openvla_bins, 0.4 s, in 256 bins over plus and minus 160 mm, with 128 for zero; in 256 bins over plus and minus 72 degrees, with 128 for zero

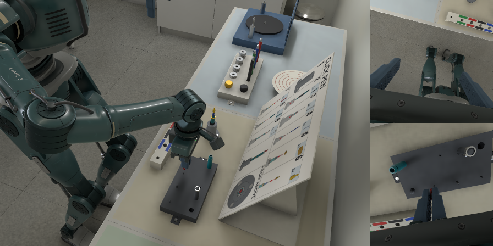R 3 106 932, -3 70 71, -35 66 -66, 5. L -73 -350 1008, -4 71 70, -35 65 -67, 110. Base. Camera 803, 4 -71 -70

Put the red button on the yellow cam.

155 66 136 128 128 128 0 128 128 128 128 128 128 255 128 128 128
